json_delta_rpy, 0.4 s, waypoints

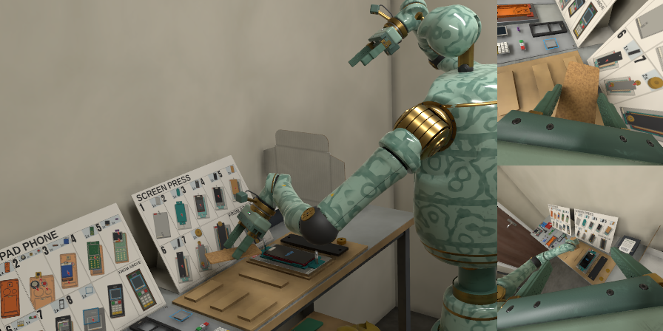R 368 -36 1407, 47 68 -56, 74 -65 -17, 110. L 520 397 958, 36 58 -73, 85 -52 1, 67. Base. Camera -635 1601 1705, 64 -71 -29, -76 -64 -8

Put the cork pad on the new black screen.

{"right": {"position": {"x": 0.1, "y": 0.0, "z": 0.0}}, "left": {"position": {"x": -24.6, "y": -77.5, "z": -1.5}, "rotation": {"roll": -0.2, "pitch": 0.2, "yaw": -25.2}, "grip": 0.56}, "base": {"forward": 0.1, "left": -0.2, "turn_left": 0.0}}
